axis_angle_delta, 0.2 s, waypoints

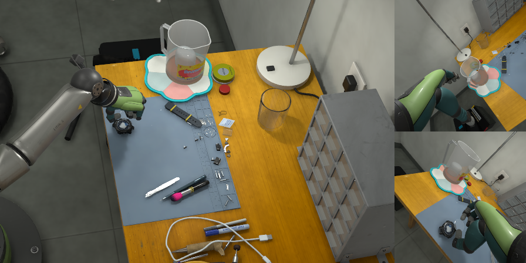R 553 33 798, 0 0 -100, 89 46 0, 14, tips 17 26 107, 17 67 108, 6 44 67, -10 42 59, -22 40 54. L 575 279 980, 0 0 -100, -100 -3 0, 96, tips 15 12 123, 21 -106 124, 4 -106 125, -13 -107 122, -28 -104 102. Camera 565 -1006 2131, 10 59 -80, 99 -5 9

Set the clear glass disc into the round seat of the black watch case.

right position: 0.0 0.0 0.0; rotation: 0.14 0.91 0.39 0.1; gripper: 0.0; thumb: 0.0 0.2 -0.1; index: 0.1 -0.5 -0.2; middle: 0.0 0.0 0.0; ring: 0.0 0.0 0.0; little: 0.0 0.0 0.0
left position: 0.0 0.0 0.0
